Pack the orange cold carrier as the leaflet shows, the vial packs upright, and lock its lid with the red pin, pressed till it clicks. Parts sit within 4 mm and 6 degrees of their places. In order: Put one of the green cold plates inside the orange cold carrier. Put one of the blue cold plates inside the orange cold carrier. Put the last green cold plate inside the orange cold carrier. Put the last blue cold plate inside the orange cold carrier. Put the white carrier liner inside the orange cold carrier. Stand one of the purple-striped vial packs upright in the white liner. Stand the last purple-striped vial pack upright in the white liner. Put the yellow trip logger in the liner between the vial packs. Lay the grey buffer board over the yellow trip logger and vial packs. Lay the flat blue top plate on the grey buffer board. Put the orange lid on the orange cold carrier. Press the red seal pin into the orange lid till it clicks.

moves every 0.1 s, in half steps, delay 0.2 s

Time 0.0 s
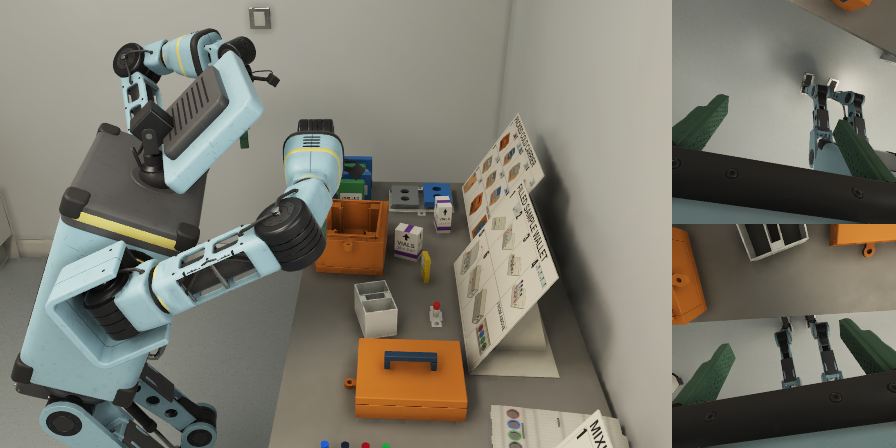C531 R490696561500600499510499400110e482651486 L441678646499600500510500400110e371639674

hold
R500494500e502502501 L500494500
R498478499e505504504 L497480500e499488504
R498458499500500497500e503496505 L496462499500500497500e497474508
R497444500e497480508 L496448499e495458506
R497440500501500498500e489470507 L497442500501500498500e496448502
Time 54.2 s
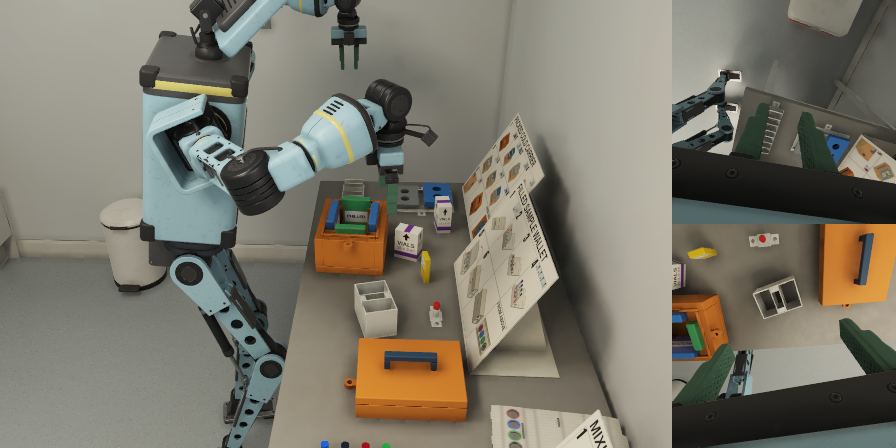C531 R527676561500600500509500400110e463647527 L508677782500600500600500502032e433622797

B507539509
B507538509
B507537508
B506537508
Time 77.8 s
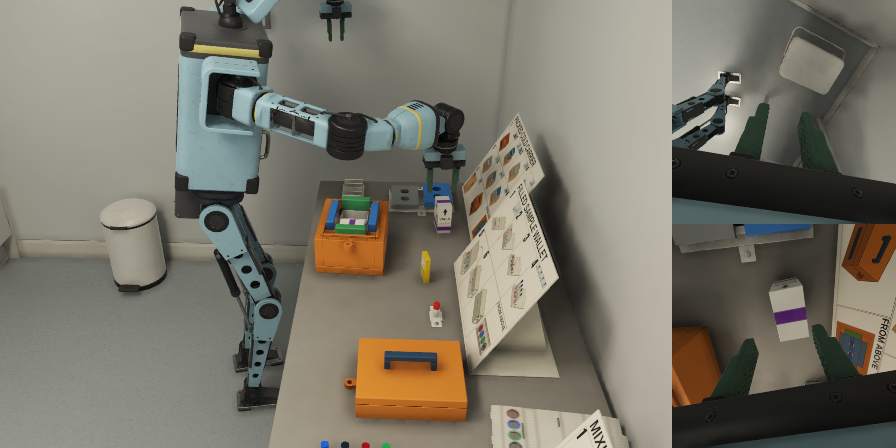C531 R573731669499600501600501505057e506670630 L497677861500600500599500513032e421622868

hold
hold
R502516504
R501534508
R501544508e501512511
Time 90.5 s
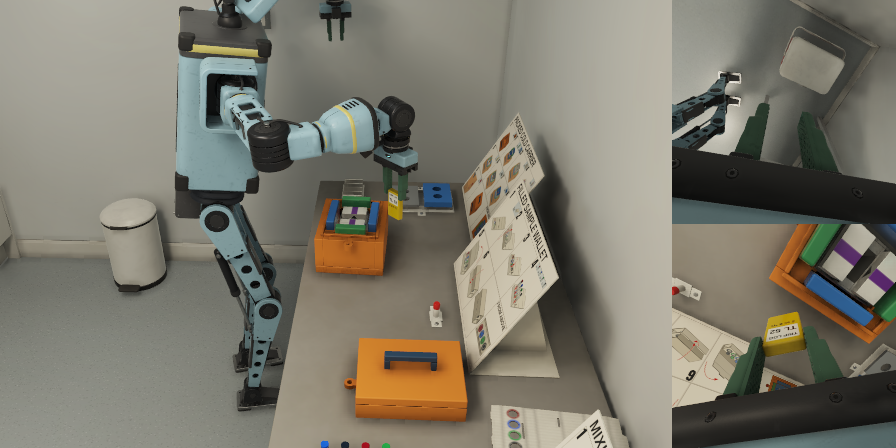C531 R533707622501600500433501575041e463659593 L497677861500600500599500513032e421622868

R427498554500438503500
R426512551502440501500
R433526546502444501500
R451532536502458501500
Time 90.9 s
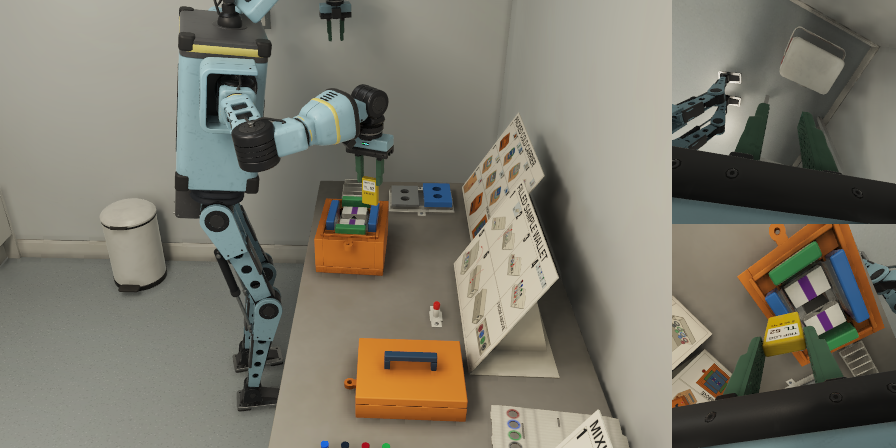C531 R518704633500600499408501538041e455658590 L497677861500600500599500513032e421622868

R471528523500474500500
R486516512500488500500
hold
hold
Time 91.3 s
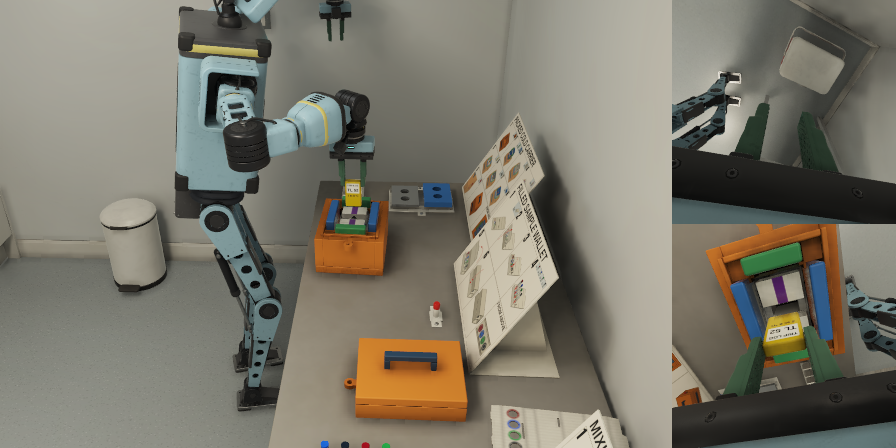C531 R508710640501600500401501512041e451657589 L497677861500600500599500513032e421622868

hold
R503520500
R503536500500500503500
R503540500
R503536500
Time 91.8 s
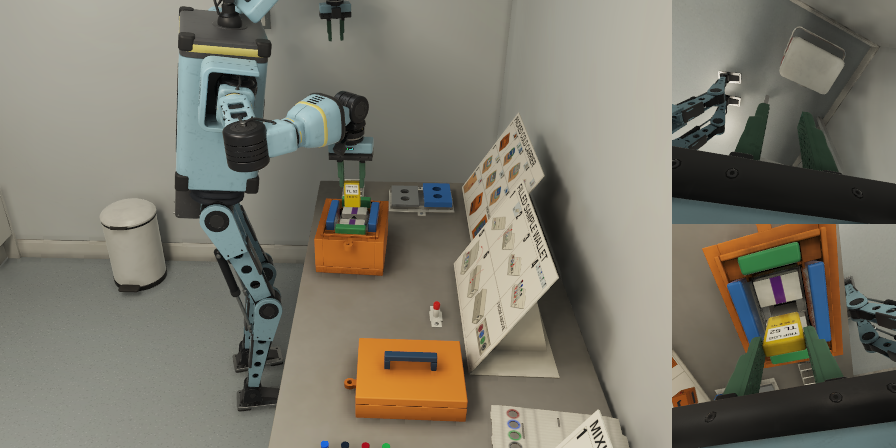C531 R508712640500600500401500512041e450657589 L497677861500600500599500513032e421622868

R501534498
R500534500
R500538500
R500546500
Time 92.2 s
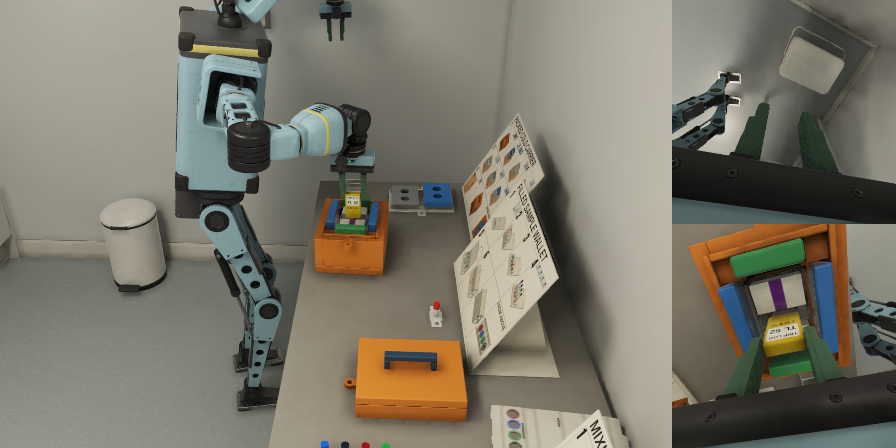C531 R509720640499600500401499511041e451658589 L497677861500600500599500513032e421622868

R500556500
R500562500
R500548500
R500532500
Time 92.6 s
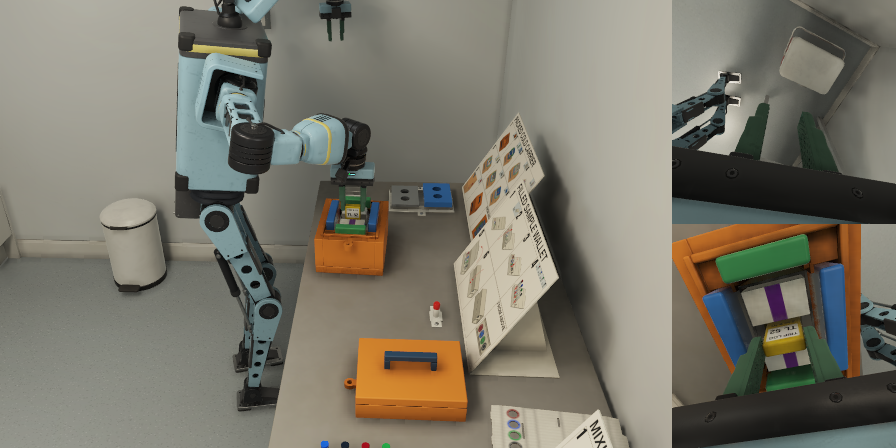C531 R509730640499600500401499512041e453659590 L497677861500600500599500513032e421622868

R500514500
hold
hold
R499500502500500500510
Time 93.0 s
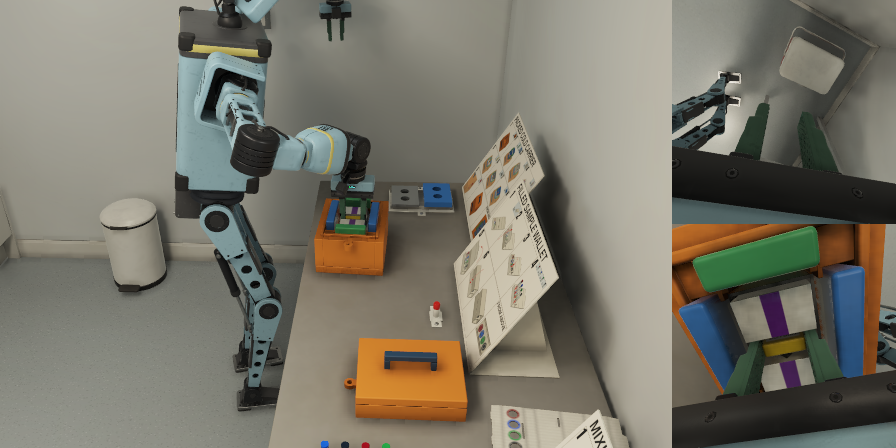C531 R509738640499600500401499512041e455661590 L497677861500600500599500513032e421622868

R500500500500500500509
hold
hold
R500488500
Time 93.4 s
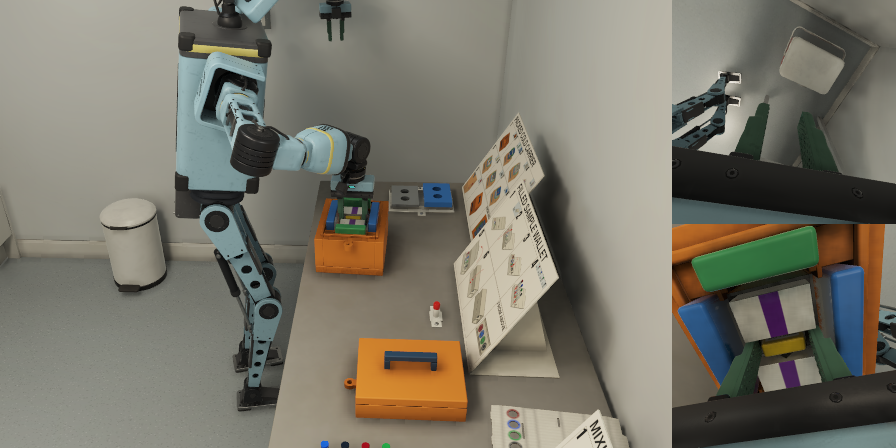C531 R509738640499600500401499512050e454661590 L497677861500600500599500513032e421622868

R500466500
R503442505500502500500
R507424513500508500500
R520430536500520500495
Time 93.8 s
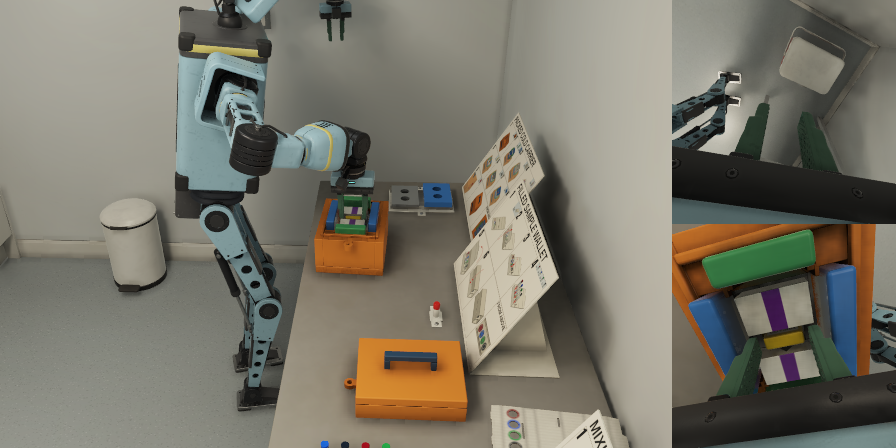C531 R509733640499600500401499512050e454660590 L497677861500600500599500513032e421622868

R538454565500538500500
R553482588500552500495
R557504596500558500500e607524549
R557516599500558500497
